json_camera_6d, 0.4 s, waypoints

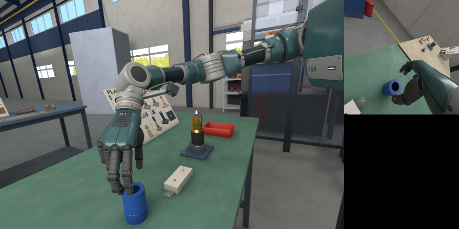R -84 129 350, 7 97 24, -13 24 -96, 69, tips 15 5 124, 24 88 125, 6 89 125, -10 40 66, -21 39 60. Base. Camera 1176, -6 -97 -24
{"arm": {"position": [-0.084, 0.129, 0.350], "rotation": [0.990, -0.033, -0.139, -0.127, 0.244, -0.961], "gripper": 0.069, "thumb": [0.015, 0.005, 0.124], "index": [0.024, 0.088, 0.125], "middle": [0.006, 0.089, 0.125], "ring": [-0.010, 0.040, 0.066], "little": [-0.021, 0.039, 0.060]}, "base": [0.000, 0.000, 0.000]}

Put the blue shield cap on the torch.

{"arm": {"position": [-0.086, 0.172, 0.367], "rotation": [0.990, -0.028, -0.137, -0.127, 0.244, -0.961], "gripper": 0.069, "thumb": [0.015, 0.005, 0.124], "index": [0.024, 0.088, 0.125], "middle": [0.006, 0.089, 0.125], "ring": [-0.010, 0.040, 0.066], "little": [-0.021, 0.039, 0.060]}, "base": [0.000, 0.000, 0.000]}
